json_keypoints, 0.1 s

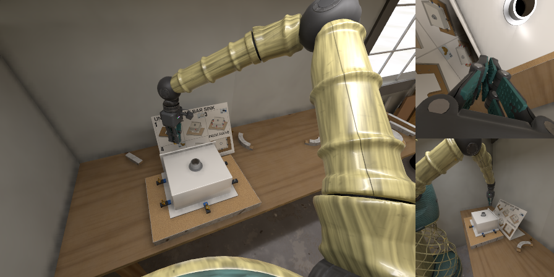R 738 -80 1090, -3 5 -100, -77 64 6, 3. Base. Head -19 41. Camera 130 -28 1609, 71 -24 -66, -32 -95 0
{"arm": {"points": [742.1, -86.3, 1209.5, 746.8, -87.9, 1089.1, 729.1, -73.1, 1090.4]}, "base": [0.0, 0.0, 0.000], "head": [-0.329, 0.720]}

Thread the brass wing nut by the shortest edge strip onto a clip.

{"arm": {"points": [738.8, -143.2, 1221.3, 743.2, -143.4, 1101.0, 724.0, -137.8, 1101.9]}}
